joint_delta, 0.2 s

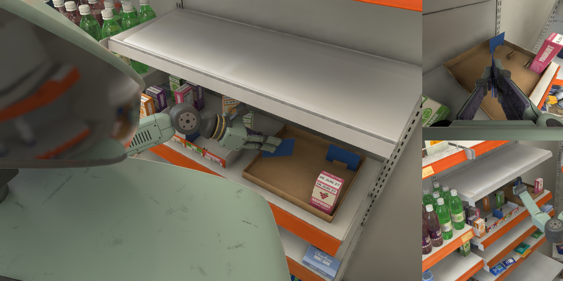R joints -67 82 86 123 70 37 27, 697 -174 859, 28 -86 -43, -95 -31 0, 2. Torso joints 548. Base. Camera 70 -172 1417, 72 19 -67, 22 -97 -4

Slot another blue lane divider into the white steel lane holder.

R439561522552577428369498
